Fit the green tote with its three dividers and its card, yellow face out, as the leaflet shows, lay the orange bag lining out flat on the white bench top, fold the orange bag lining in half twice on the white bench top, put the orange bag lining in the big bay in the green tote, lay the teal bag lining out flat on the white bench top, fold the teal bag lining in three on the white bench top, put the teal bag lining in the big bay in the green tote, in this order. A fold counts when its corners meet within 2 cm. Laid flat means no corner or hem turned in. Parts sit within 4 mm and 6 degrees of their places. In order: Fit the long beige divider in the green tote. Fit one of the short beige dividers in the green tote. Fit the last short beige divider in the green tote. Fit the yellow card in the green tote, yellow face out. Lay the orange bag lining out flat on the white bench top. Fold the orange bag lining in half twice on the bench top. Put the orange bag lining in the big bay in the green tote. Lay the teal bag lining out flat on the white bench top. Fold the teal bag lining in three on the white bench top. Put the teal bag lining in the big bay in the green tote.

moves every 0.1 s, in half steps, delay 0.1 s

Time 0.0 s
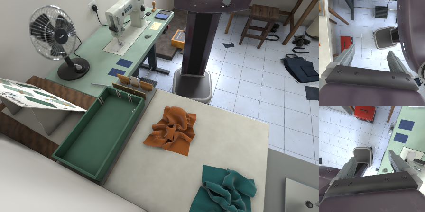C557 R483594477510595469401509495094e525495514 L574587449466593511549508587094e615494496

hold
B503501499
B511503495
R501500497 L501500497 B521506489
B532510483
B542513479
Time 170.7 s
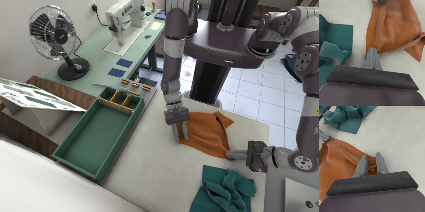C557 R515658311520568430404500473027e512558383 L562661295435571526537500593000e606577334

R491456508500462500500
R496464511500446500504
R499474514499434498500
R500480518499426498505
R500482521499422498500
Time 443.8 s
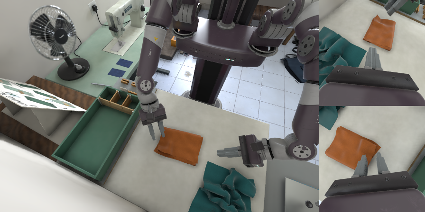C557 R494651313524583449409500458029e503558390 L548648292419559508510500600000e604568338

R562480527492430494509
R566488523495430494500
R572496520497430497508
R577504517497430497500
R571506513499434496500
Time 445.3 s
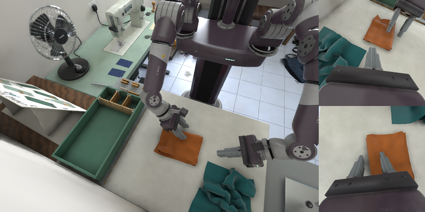C557 R520660319557578476472491405046e506570382 L548648292419559508510500600000e604568338

R500514503
hold
hold
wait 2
R500504500500500500493
R500504497500500500487
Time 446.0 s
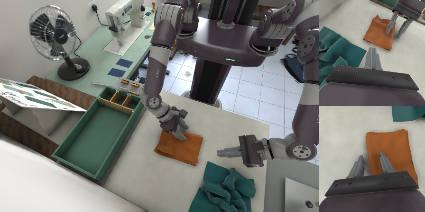C557 R520662318557578475471491405046e505571382 L548648292419559508510500600000e604568338

R498504494498500501500
R498502494500500500494
R499502493503500500500
R499502496507500499495
R499500496512500498500
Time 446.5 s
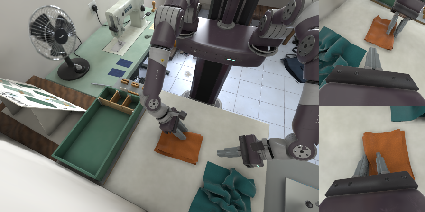C557 R520662317557578477472492404023e505573380 L548648292419559508510500600000e604568338

R499500496516500494494
R498500494520500493500
R498500494522500495500
R500500497513500497500
hold
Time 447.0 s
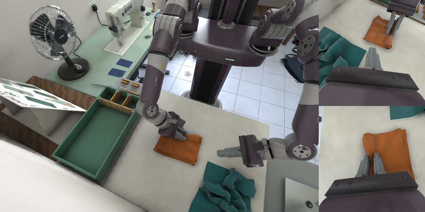C557 R519661315561578489472509404017e504578375 L548648292419559508510500600000e604568338

hold
hold
R500502500498500501494
R499502498494500502491
R499504496485500504500
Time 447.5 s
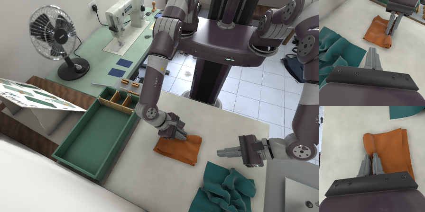C557 R519661315561578488472507404007e504578376 L548648292419559508510500600000e604568338

R499502496481500505495
R500500500485500504500
R501500502
R501498502
hold
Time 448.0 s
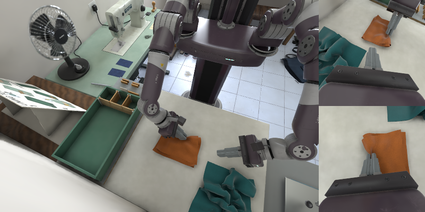C557 R519661314559579480472497404003e504575378 L548648292419559508510500600000e604568338

hold
R500486500503500500500
R497472497504500499500
R496466495504500499500
R498468494
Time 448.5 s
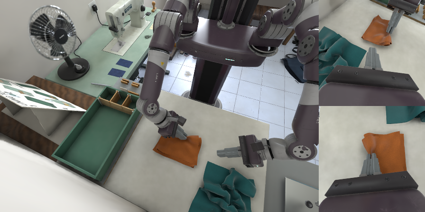C557 R518657313559579482472500404003e504574377 L548648292419559508510500600000e604568338

R498470494
R498472494
R499480496
hold
hold
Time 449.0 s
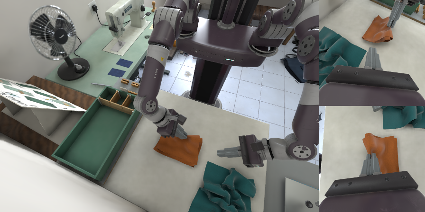C557 R518652311559579483472500404003e504571377 L548648292419559508510500600000e604568338

hold
R491472489500502500500
R482444476500506500500
R476430471500508500500
R474432475499510498500
R468434480499516498500
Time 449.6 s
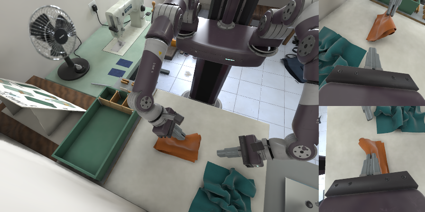C557 R513639305558579479466500406003e503568377 L548648292419559508510500600000e604568338

R462434483500524500500
R458434488500528500500
R463438490500526500500e491476518
R475460495500516500500
hold
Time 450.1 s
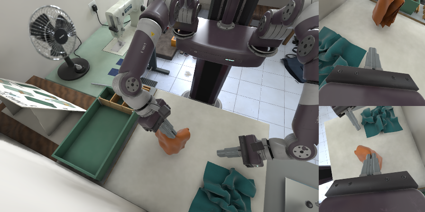C557 R504625302553579468448501415003e501561381 L548649292419559508510500600000e604568338

hold
R501500502
hold
hold
hold
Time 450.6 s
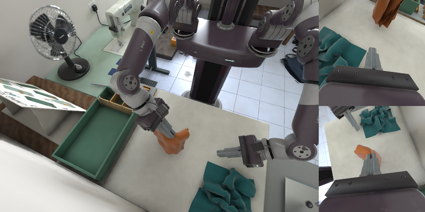C557 R504624302553579468448501415003e500561381 L548648292419559508510500600000e604568338

hold
hold
hold
hold
hold
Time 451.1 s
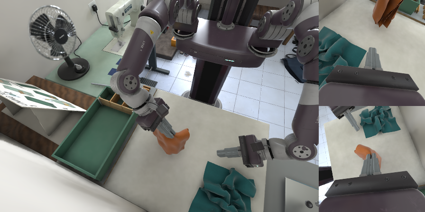C557 R504624302553579468448501415003e500561381 L548648292419559508510500600000e604568338

hold
hold
hold
hold
hold
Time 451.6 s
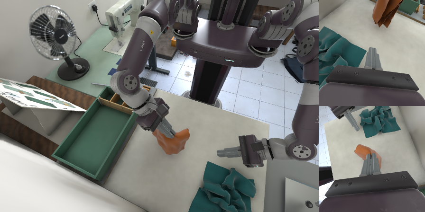C557 R504624302553579468448501415003e500561381 L548648292419559508510500600000e604568338

hold
hold
hold
hold
hold
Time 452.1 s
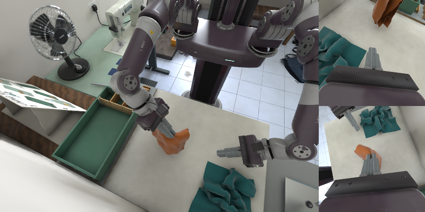C557 R504624302553579468448501415003e500561381 L548648292419559508510500600000e604568338

hold
hold
hold
hold
hold
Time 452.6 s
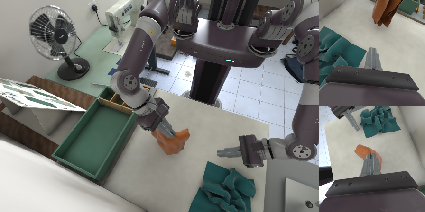C557 R504624302553579468448501415003e500561381 L548648292419559508510500600000e604568338

hold
hold
hold
hold
hold
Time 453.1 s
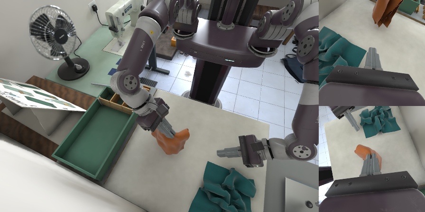C557 R504624302553579468448501415003e500561381 L548648292419559508510500600000e604568338

hold
hold
hold
hold
R466478500497522500500
R431456498496542498500
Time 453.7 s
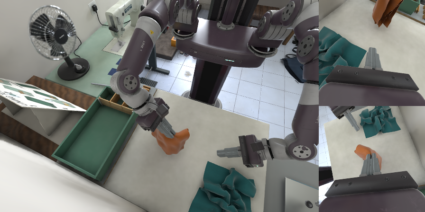C557 R503624302552579468447501415003e500560382 L548649292419559508510500600000e604568338

R415446498497550497500
R413450500499550498500
R412456495499550498500
R410462495497548500500
R405472496494546500500
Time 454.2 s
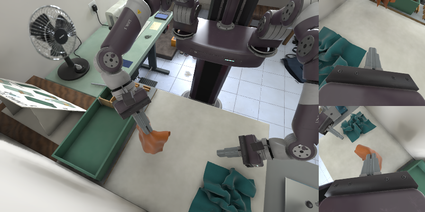C557 R481612300535577446415501447003e495552390 L548648292419559508510500600000e604568338

R400482496494542500500
R397492495494540500500
R394498495496540501500
R394500495494542500500
R398500494493540501500
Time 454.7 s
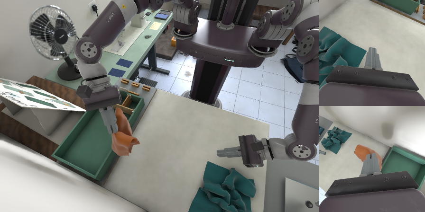C557 R454609299513574434402501481003e487555391 L548648292419559508510500600000e604568338

R404504495494538502500
R413510492494538502500
R420518489494536502500
R430526485494532502500
R450534487496524501500
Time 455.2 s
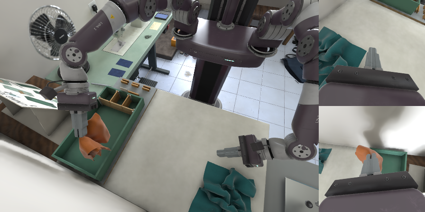C557 R430612297491571430401501514003e481564388 L548648292420559508510500600000e604568338

R470540489497518503500
R488544492500512503500
R502548496501508502500
R506552508504504499500
R504550520506504498500
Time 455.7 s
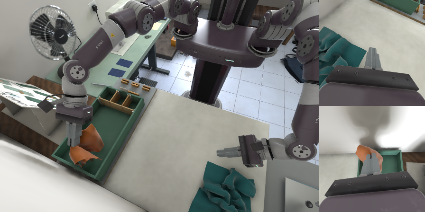C557 R424624294481571432404500526003e480571386 L548648292420559508510500600000e604568338

R500550534506504498500
R498548541507502499500
R497548547507502499500
R496548548506502498500
R496546551506502498500
